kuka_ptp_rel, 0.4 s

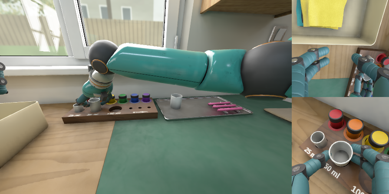R joints 71 19 -58 83 33 -62 133, 587 107 67, 60 38 -70, 54 -84 0, 36, tips 0 -26 146, 12 27 147, -12 27 147. L joints 103 81 -91 116 -85 72 56, 446 264 163, 18 -1 -98, 98 0 18, 42, tips 0 30 145, 12 -29 147, -12 -29 147. Torso joints 481. Base. Head -12 22. Camera 199 -19 233, 91 -19 -37, -21 -98 0

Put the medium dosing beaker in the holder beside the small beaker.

R: PTP_REL {A1 -0.40, A2 -0.08, A3 -0.71, A4 -0.54, A5 -0.41, A6 0.97, A7 0.32}
R: GRIP(20.9)
L: GRIP(41.8)
